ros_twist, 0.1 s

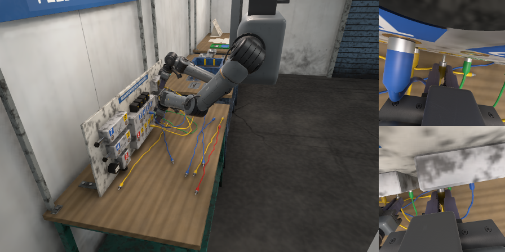R 568 -308 279, 39 -13 -91, 0 -99 14, 14. L 554 -139 108, 39 -17 -91, -1 -98 18, 14. Base. Camera 38 1191 871, 20 -85 -49, -98 -22 -2

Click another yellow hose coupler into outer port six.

right_twist: {linear: {x: 0.000, y: 0.000, z: 0.000}, angular: {x: 0.00, y: 0.00, z: 0.00}}
right_gripper: {position: 0.000}
left_twist: {linear: {x: -0.009, y: -0.003, z: -0.006}, angular: {x: 0.00, y: 0.00, z: 0.00}}
left_gripper: {position: 0.000}
cmd_vel: {linear: {x: 0.000, y: 0.000}, angular: {z: 0.00}}
